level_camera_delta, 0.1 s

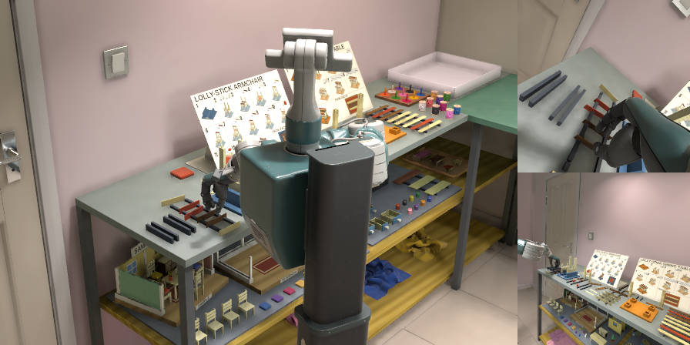R -119 981 1825, -7 100 6, -73 -9 67, 14, tips 15 32 125, 23 61 126, 6 61 126, -10 40 66, -21 39 60. Base. Camera 1037, 0 43 90, 100 -1 0

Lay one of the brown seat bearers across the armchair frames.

R500509500500501500500t500500500i500500500m500500500r500500500l501500500
